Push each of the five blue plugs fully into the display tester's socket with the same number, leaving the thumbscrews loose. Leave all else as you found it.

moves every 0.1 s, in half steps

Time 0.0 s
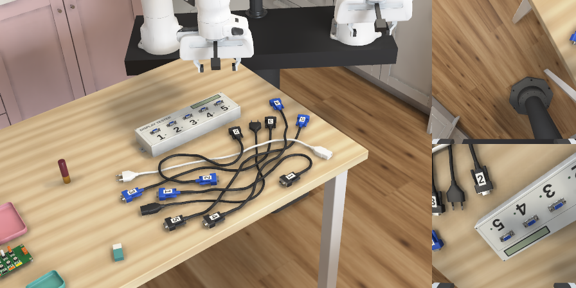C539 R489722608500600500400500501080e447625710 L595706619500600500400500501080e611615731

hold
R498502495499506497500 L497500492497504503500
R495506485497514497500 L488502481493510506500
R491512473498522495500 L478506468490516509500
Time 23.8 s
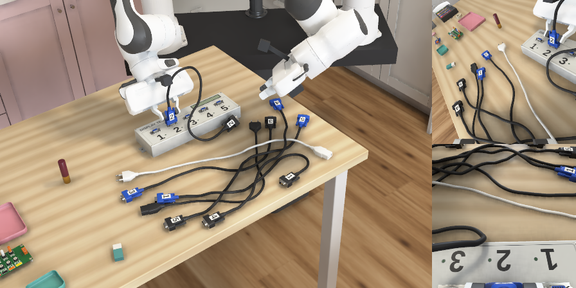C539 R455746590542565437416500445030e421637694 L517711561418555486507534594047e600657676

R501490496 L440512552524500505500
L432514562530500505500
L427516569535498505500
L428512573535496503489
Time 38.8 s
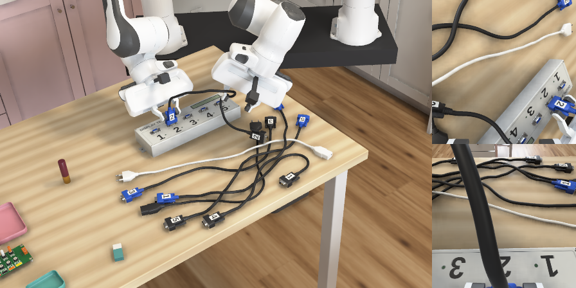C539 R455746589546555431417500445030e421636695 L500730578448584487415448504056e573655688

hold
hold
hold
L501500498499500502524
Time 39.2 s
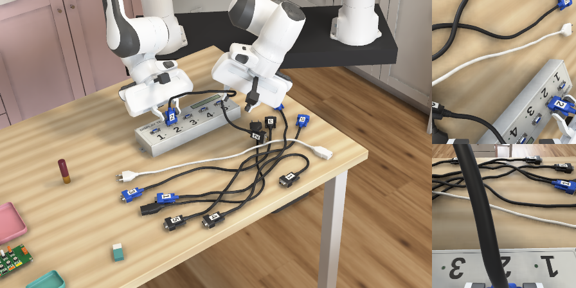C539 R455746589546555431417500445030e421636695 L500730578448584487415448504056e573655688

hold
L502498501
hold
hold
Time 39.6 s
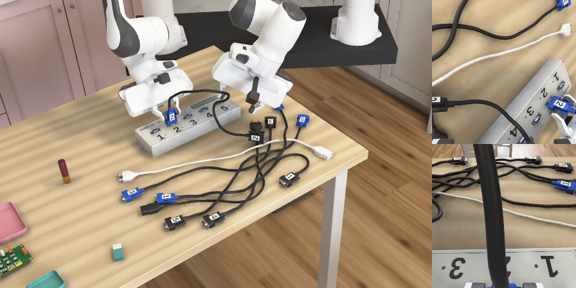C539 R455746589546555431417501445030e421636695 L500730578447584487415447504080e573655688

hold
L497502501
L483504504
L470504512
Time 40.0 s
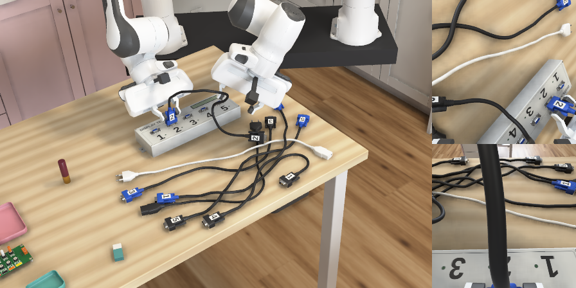C539 R455746589546555430417501445030e421636695 L499731578447584487415447504080e573656688

L468492516
L477478515500500500500
L492476510
L503482508
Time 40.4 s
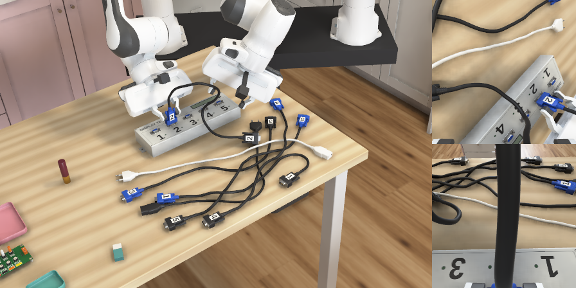C539 R455746589547555430417501445030e421636695 L494728581447584487415447504080e571655690

L511478506
L512468507
L514458508
L516456508
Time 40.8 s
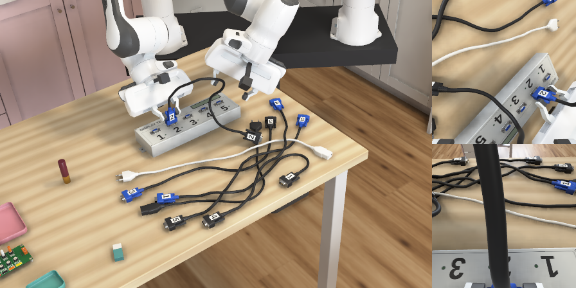C539 R455746589547555430417501445030e421636695 L497721582447584487415447504080e573650692

L512462507
L509476504
L506488502
hold
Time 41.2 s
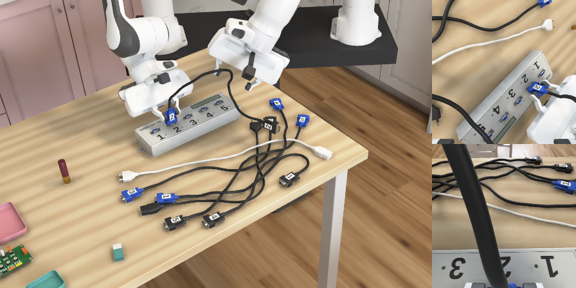C539 R455746589546555431417501445030e421636695 L499716584447584487415447504080e575646694

hold
hold
hold
hold
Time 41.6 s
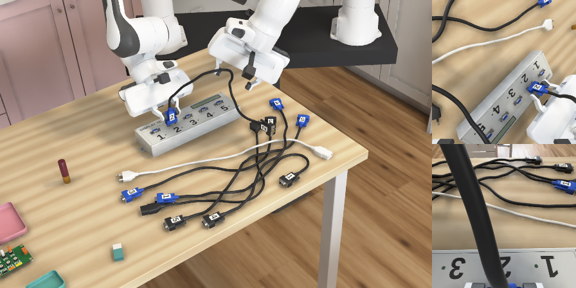C539 R455746589546555431417501445030e421636695 L499716584447584487415448504080e575646694

hold
hold
hold
hold
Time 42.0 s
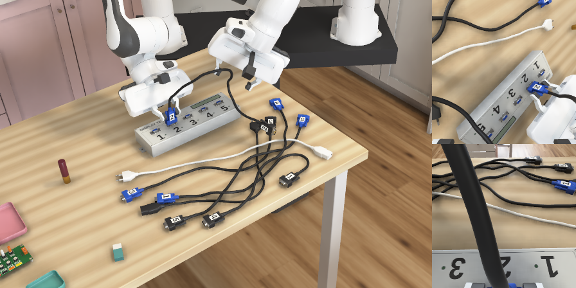C539 R455746589546555431417500445030e421636695 L499716584448584487415448504080e575646694

hold
hold
hold
hold
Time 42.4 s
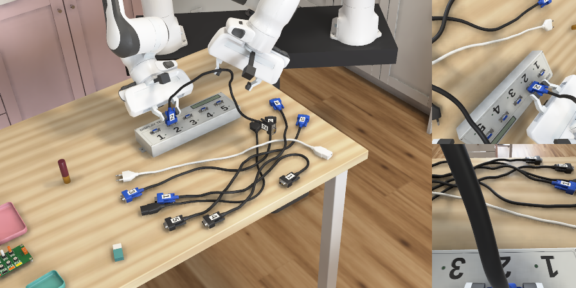C539 R455746589546555430417500445030e421636695 L499716583447584487415448504080e575646694

hold
hold
hold
hold
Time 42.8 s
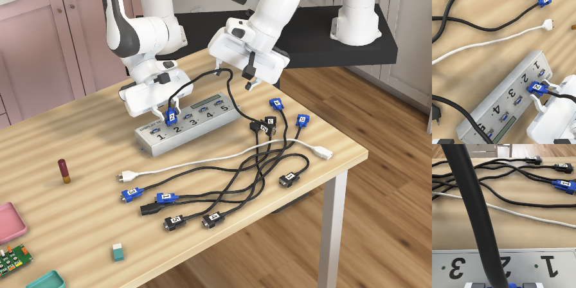C539 R455746589546555430417500445030e421636695 L499716584447584487415448504080e575646694

hold
hold
hold
hold
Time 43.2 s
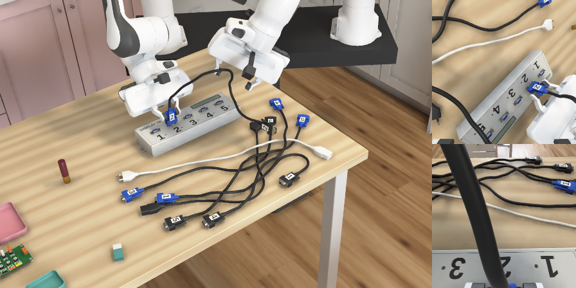C539 R455746589546555430417500445030e421636695 L499716583447584487415448504080e575646694

hold
hold
hold
hold
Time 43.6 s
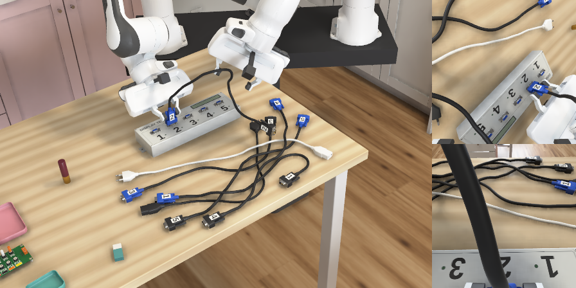C539 R455746589546555430417500445030e421636695 L499716584447584487415448504080e575646694

hold
hold
hold
hold
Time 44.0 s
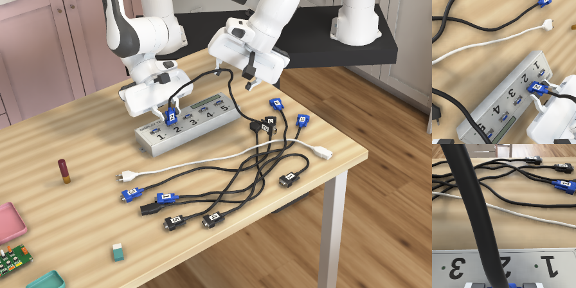C539 R455746589546555430417500445030e421636695 L499716583447584487415448504080e575646694

hold
hold
hold
hold
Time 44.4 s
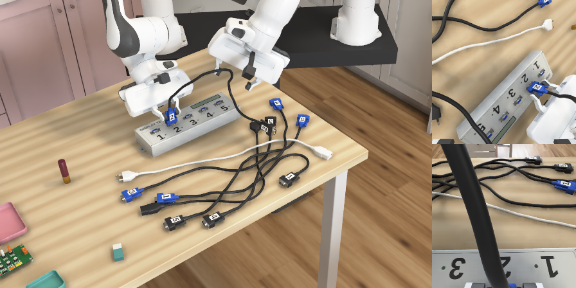C539 R455746589546555430417500445030e421636695 L499716584447584487415448504080e575646694

hold
hold
hold
hold
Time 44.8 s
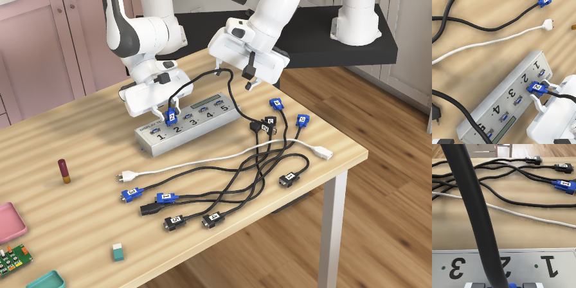C539 R455746589546555430417500445030e421636695 L499716583447584487415448504080e575646694

hold
hold
hold
hold
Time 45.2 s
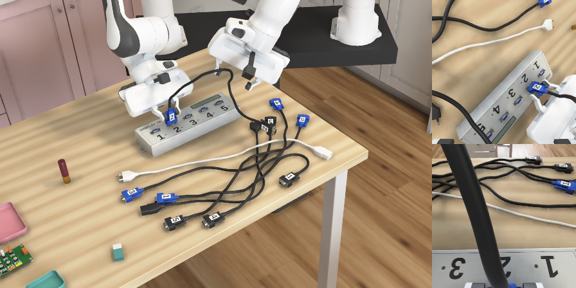C539 R455746589546555430417500445030e421636695 L499716583447584487415448504080e575646694

hold
hold
hold
hold
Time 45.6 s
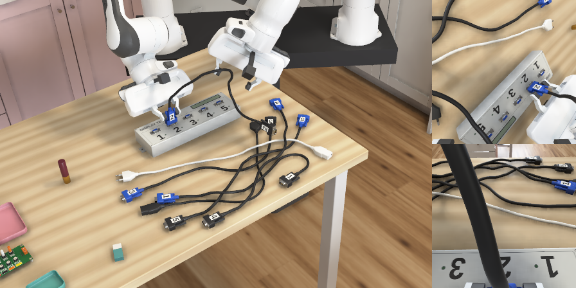C539 R455746589546555430417500445030e421636695 L499716583447584487415448504080e575646694

hold
hold
hold
L508510490497504497500
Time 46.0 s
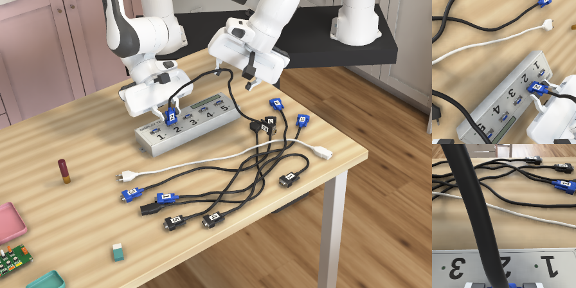C539 R455746589546555430417500445030e421636695 L499716583447584487415448504080e575646694

L513522482490508492500
L519538471486512486500
L521544467482516485500
L520552465481516482500
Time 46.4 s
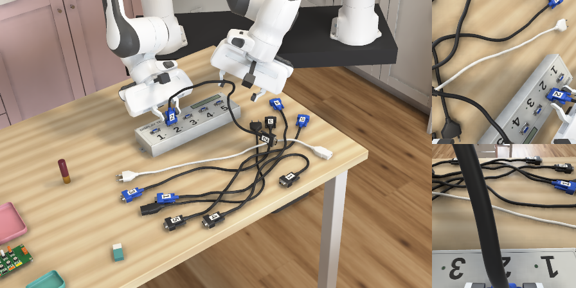C539 R455746589546555430417501445030e421636695 L502723578455588483411457518080e573651691

L516554468481516482500
L508558473479518481500
L510562474479516481500
L502568477479516481500
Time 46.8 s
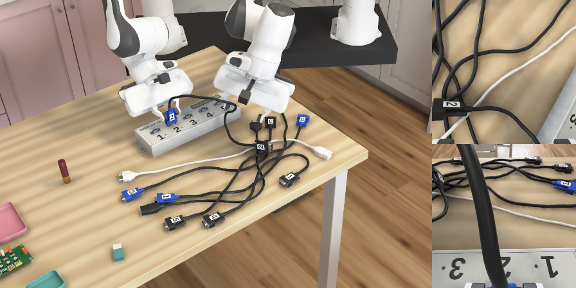C539 R455746589546555430417500445030e421636695 L505736571465591475410475535080e570660687

L496570477479516481500e473556492
L487576482481516482500
L484574485483516483500
L486560491486512486500
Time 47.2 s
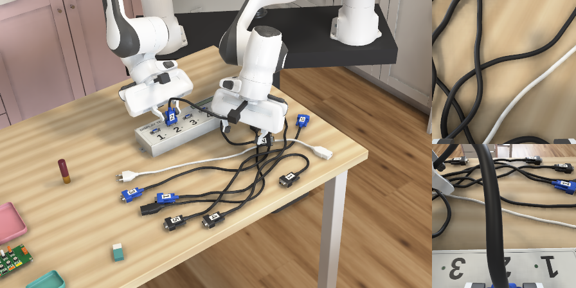C539 R455746589546555430417501445030e421636695 L503752567474591467413494549080e565674685

L486540497488508491500
L480516507
L474500518
L462488528
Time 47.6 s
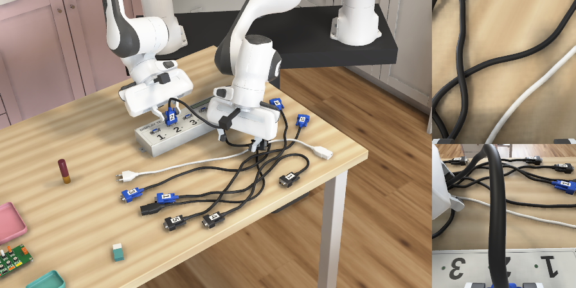C539 R455746589546555430417501445030e421636695 L499756568476590463415499552080e562678685

L458490533
L462494526
L474496518
L488500510
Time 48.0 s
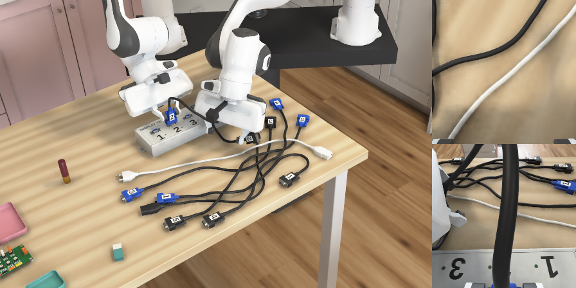C539 R455746589546555430417501445030e421636695 L491755573477590463415499552080e559676689

hold
hold
hold
hold
hold
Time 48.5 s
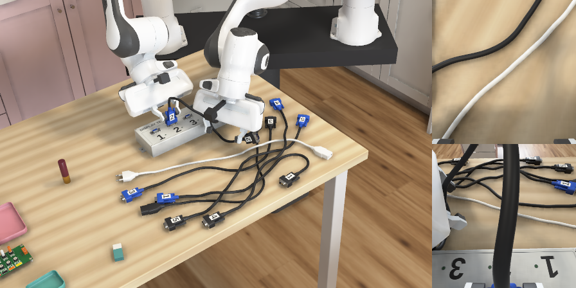C539 R455746589547555430417501445030e421636695 L491754574477590463415499552080e559676689

L488500498495504502500
L474498495490508505500
L462498492486512510500
L458490486480516514500
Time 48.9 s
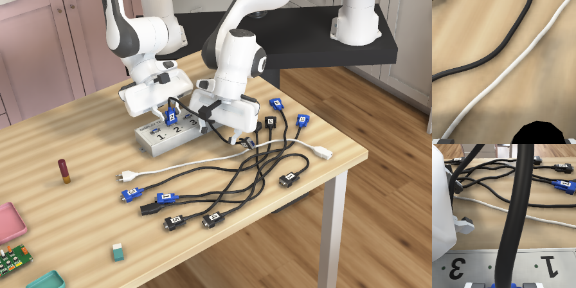C539 R455746589547555430417501445030e421636695 L485754573471586458418500557080e559679688

L460484487479516516500
L462474488478514518500
L473466486478514519500
L486464486477512521500
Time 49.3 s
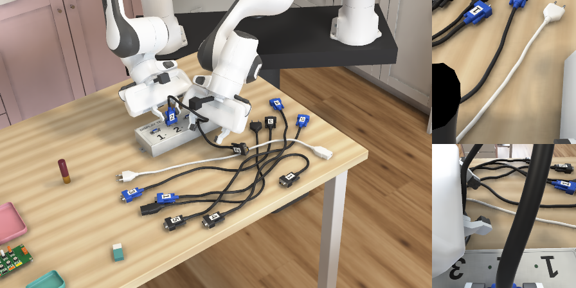C539 R455746589547555430417501445030e421636695 L478749570455574450425500567080e560683686

L494456487477508521500
L495454490480508518500
L497462492486506514500
L499472491491504512500
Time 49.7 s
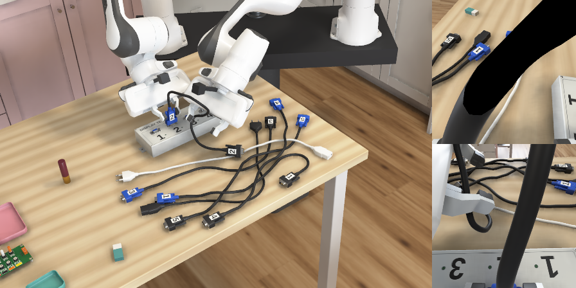C539 R455746589547555430417501445030e421636695 L477740568444560443429501571080e565681682

L497484497
hold
L499502502500500500500
hold
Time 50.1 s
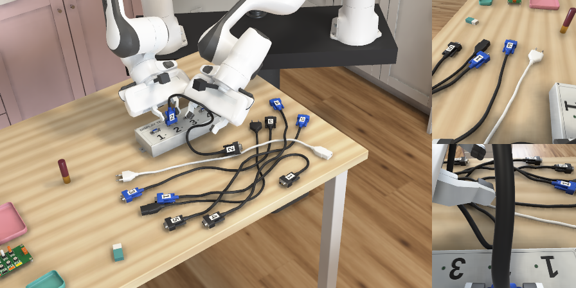C539 R455746589547555430417501445030e421636695 L476737567441556442430500572080e567681681

hold
R500498500500500500510
R500498500500500500508 L500500500
hold
hold
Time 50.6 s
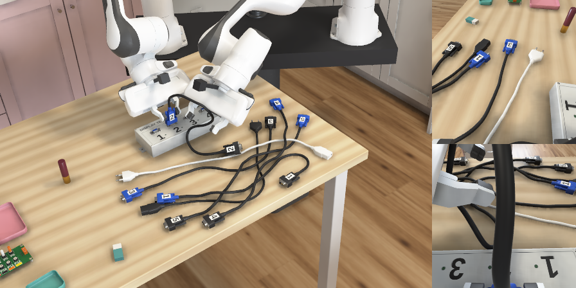C539 R455746589546555431417501445031e421636695 L476738567441556442430500571080e567681681

R499500502
hold
R499500504 L501498503500502500500
R490494515e491490514 L511490515498506495500
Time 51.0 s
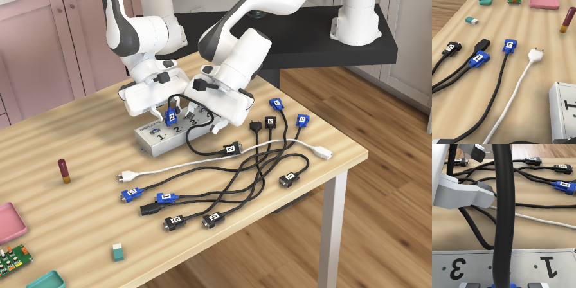C539 R455745589547555430417501445038e421635695 L476738567441556442430500572080e567681681

R477482526 L524478526495512490500
R455466522502502501500 L534462528495518485500
R441454510506506500528 L546458520495522479500e540422507
R427450496510512502500 L546458509494526476500e537432510
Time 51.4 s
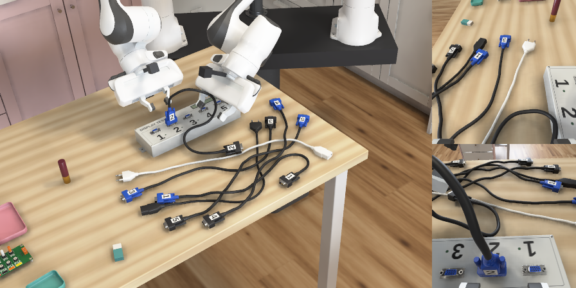C539 R446738594545556430415502447038e420630703 L484731572440560447440511579080e575665681

R425452483514514503500 L542458503496528477500
R431458468514514503500 L546462498496526477500
R436462459511512504500 L546460498494526476500
R452472463507508503500 L542462497494526476500
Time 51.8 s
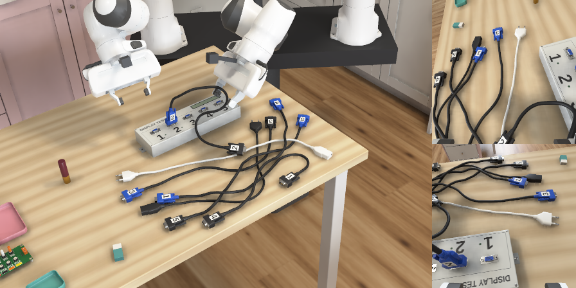C539 R432729589538563432411505455066e419628706 L492723573441567455458523588080e583655683

R470482472504506501500 L547462490494526476500
R486492486501504503500 L549458489494526476500
R500498496 L557454485494526476500
R503498499 L558452483493526478500
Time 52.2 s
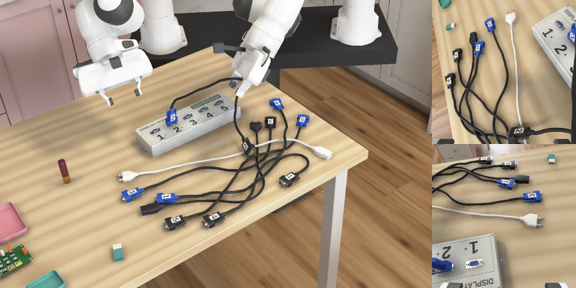C539 R426726584535566433409505458066e418628705 L500716572446575462482534592080e587649685

L551456483495524479500
L540464485497518484500
L530472488498514489500
L522486491
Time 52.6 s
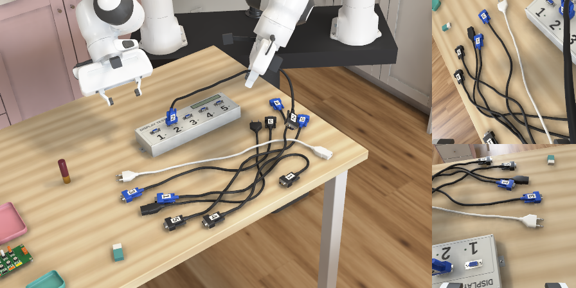C539 R426726584534566433409505459066e418628705 L509708569452581467503539592080e591646686

R500500500 L513492494
hold
hold
hold
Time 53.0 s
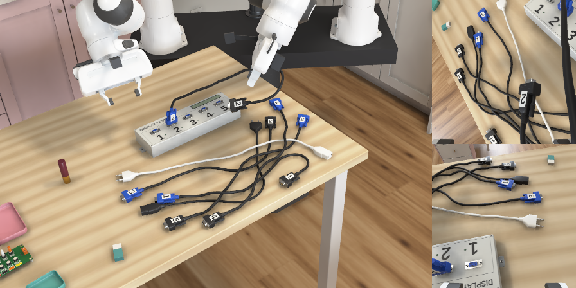C539 R426726584534566433409505459066e418628705 L510707569452582467503539592080e591646686

hold
hold
hold
R501498496
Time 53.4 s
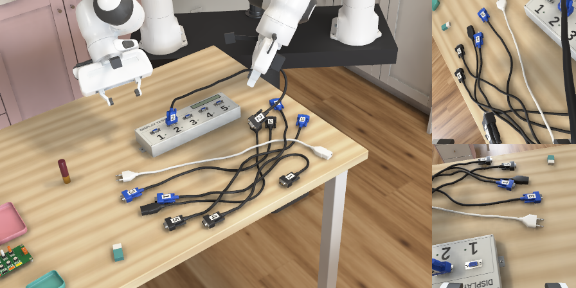C539 R426726584534566433409505459066e418628705 L510707569452582467503539592080e591646686

R506496489499498497500
R511496483500498496500
R514494475500496496500
R518490468500494494500e490514486
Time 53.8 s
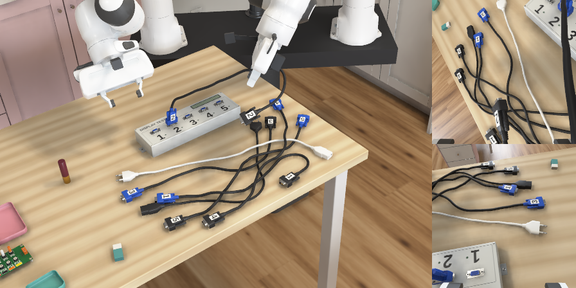C539 R429725580537564433410507457066e418630703 L510707569452582467503539592080e591646686

R521486461500494494500e487516482
R527488457501494492500e491520478
R533486453501494492500e492522476
R532486450503494493500e491524473
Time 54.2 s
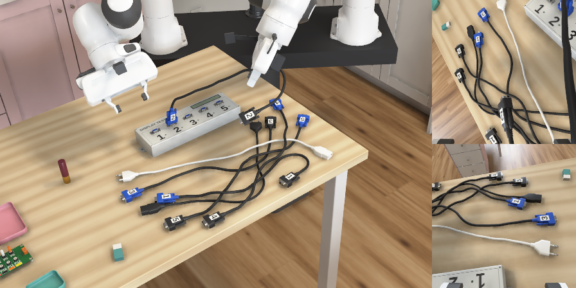C539 R434722570544563436413513453066e416634698 L510707569452582467503539592080e591646686

R534486449503492493500e492528471
R537488448505492493500e492532469
R535488447507494492500e491536467
R534492449507496494500e491538467
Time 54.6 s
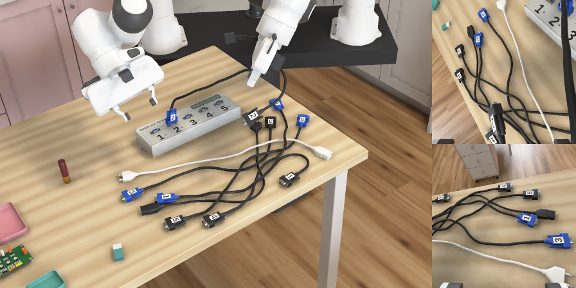C539 R442720559551564443417521449066e415641691 L510707569452582467503539592080e591646686

R534498451508496497500e494542466
R531502452510498497500e496546466
R524508453511502500500e496548466
R518514458512504502500e497550467
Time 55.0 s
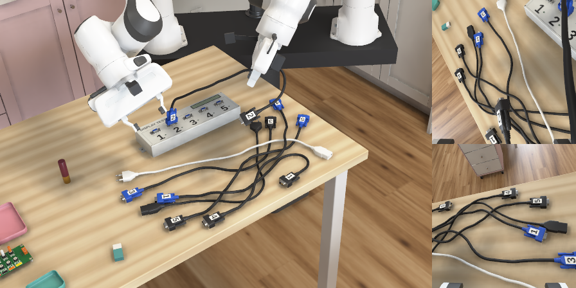C539 R448720548553568449418526450066e414651683 L510707569452582467503539592080e591646686

R515520461511506504500e499552470
R510524463512508507500e501552470
R500530466512512509500e504554474
R493534467511516511500e505554476
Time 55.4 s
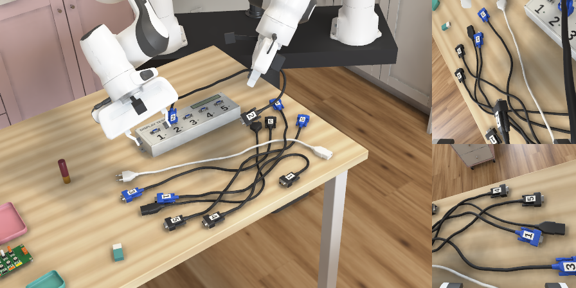C539 R450725540545576453413526458066e415662677 L510707569452582467503539592080e591646686

R490540470510518512500e507554477
R483542472508520514500e508552479
R479542475508522514500e509550482
R474542477505524515500e508548486
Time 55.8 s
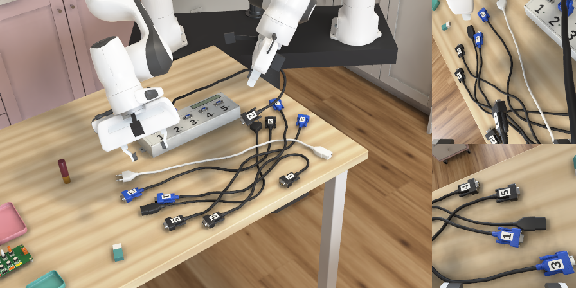C539 R447733534532583454406521472066e417674672 L510707569452582467503539592080e591646686

R471542481503524514500e509546488
R470540484501522513500e508542490
R469536486501522513500e509538493
R468534488500522513500e509536493
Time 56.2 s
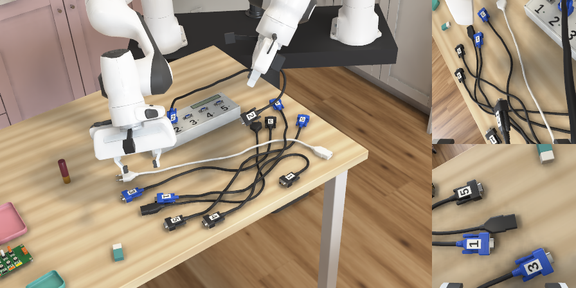C539 R439743530512587452401510493066e419684669 L510707569452582467503539592080e591646686

R469532491500520513500e508532495
R473526492498518510500e508528497
R477520493499514508500e507522498
R480518497499512508500e505518498
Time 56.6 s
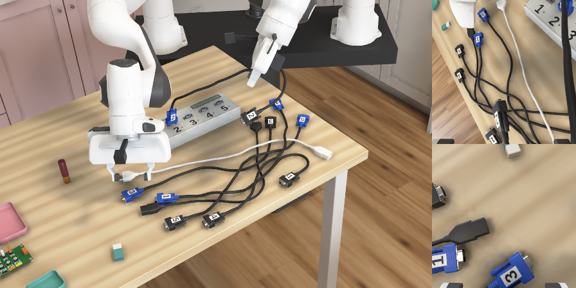C539 R433749528498587451400502507066e421690668 L510707569452582467503539592080e591646686

R486512497498508506500
R493506497499504504500
R496502499
hold
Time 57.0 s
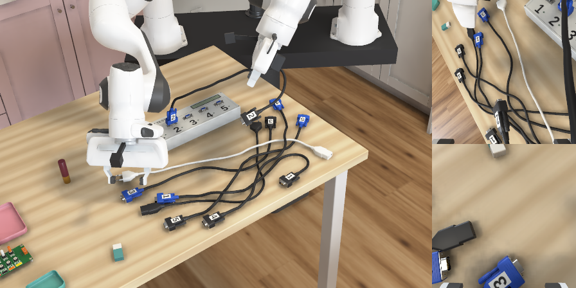C539 R431751527493587451401499511066e422692668 L510707569452582467503539592080e591646686

hold
hold
L495504502504494501500
L486514508507484503500
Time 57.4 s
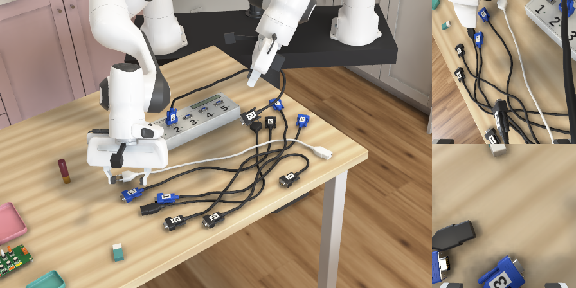C539 R431751527493587451401499511066e422692668 L510707569453582467502538592080e591646686

L474524512509476504500
R500500500 L467532513511470506500
L464538516512468507500
R498500499500502500500 L469538514512468507500
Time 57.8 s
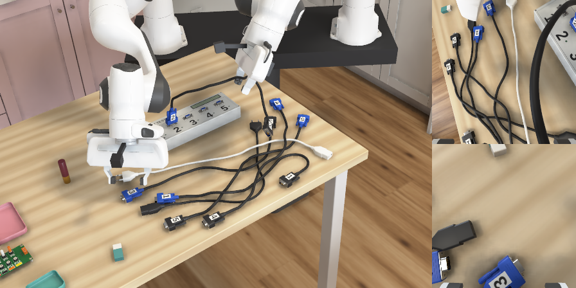C539 R431751527493587451401499511066e422692668 L503714572457583464479529593080e584648687

R500500500 L470538510512468507500
L474540507513466505500
L479544505514466503500
L482548502513468505500
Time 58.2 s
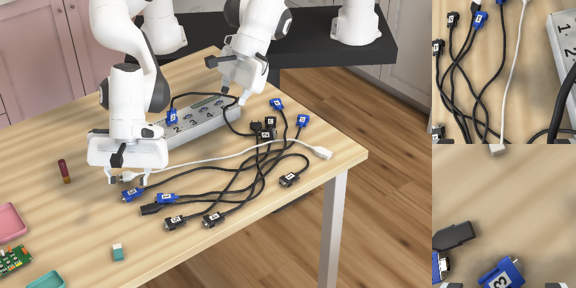C539 R431751527493587451401499512066e422692668 L498723574463585462453518587080e577652688

R500500500 L487558501516468504500
L486570503516468504500
L486580503514468503500
L484590503514468503500
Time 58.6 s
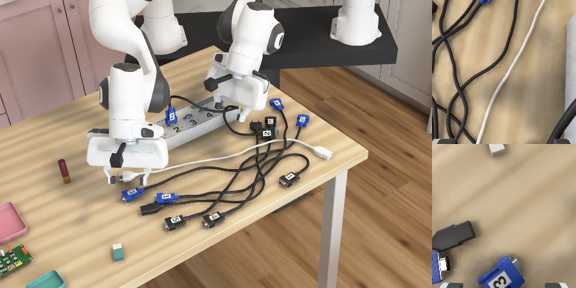C539 R431751527493587451401499512066e422692668 L495737573469588464432506573080e570661686

L466586500505474508500
L448572495495484513500
L438542496487500517500
L438508496480514520500
